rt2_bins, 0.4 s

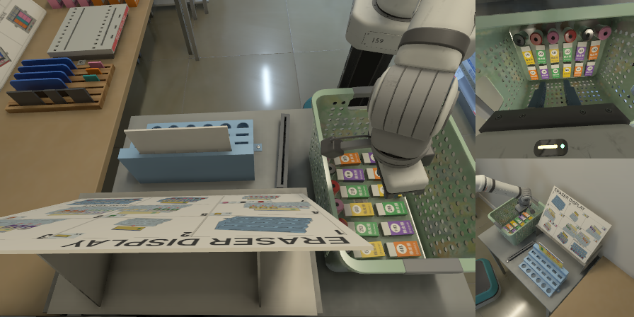R 662 -11 971, -10 25 -96, -94 -34 1, 34. Camera 931 -164 1427, -45 -22 -86, -32 94 -7

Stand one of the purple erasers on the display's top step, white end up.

0 139 162 62 138 131 130 176
